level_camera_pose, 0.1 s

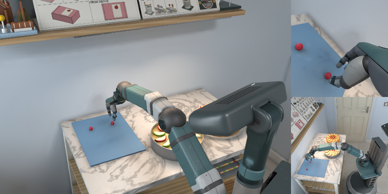R -160 831 1256, -1 100 1, -54 -2 84, 16, tips 15 25 125, 15 69 126, 6 44 74. Base. Camera 894, 1 50 87, 100 -1 0
R460708564499600501446498584016t500500500i500500500m500500500 B500500500

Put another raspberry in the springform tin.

R460710564499600501446498584016
